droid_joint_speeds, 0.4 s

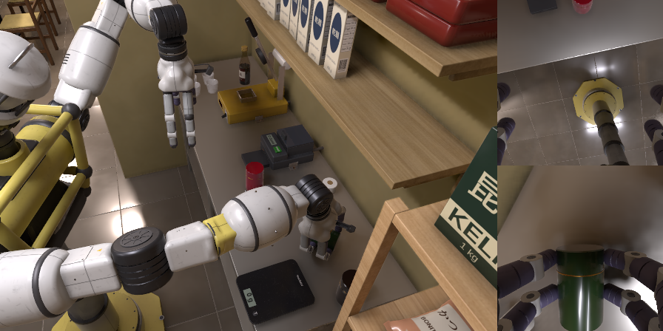R joints 100 -10 -114 31 -60 65 -28, 991 112 56, 25 26 -93, -38 -86 -34, 63, tips 30 -44 234, 29 45 234, -29 46 234, -29 -44 234. L joints -24 134 58 114 -44 92 -22, 472 322 369, 0 0 -100, 20 -98 0, 202, tips 29 117 235, 29 -117 235, -29 -117 235, -29 117 235. Torso joints 554. Camera 801 -651 1123, -8 71 -70, 99 11 0

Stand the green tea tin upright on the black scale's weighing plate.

[0.19, 0.10, -0.02, 0.32, -0.13, -0.10, -0.09, 0.76, 0.000, 0.000, 0.000, 0.000, 0.000, 0.000, 0.000, 0.000, 0.000, 0.000, 0.000, 0.000, 0.00, 0.00, 0.00, 0.00, 0.00, 0.00, 0.00, 0.00, 0.000, 0.000, 0.000, 0.000, 0.000, 0.000, 0.000, 0.000, 0.000, 0.000, 0.000, 0.000, 0.000]
